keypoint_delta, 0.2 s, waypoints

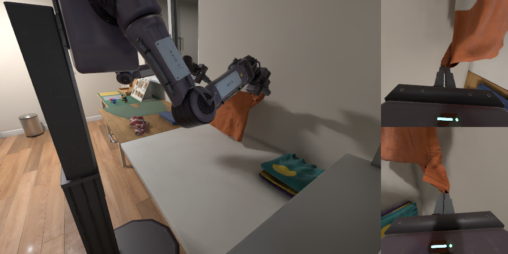R 355 165 800, 68 58 45, 48 -82 32, 2. L 119 165 1152, 68 58 46, -48 82 -32, 3. Base. Camera 1305, 0 39 92, 100 1 0

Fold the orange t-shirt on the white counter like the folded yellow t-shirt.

R490526494504494501499501498 L490525493504494503499501500 B501500500
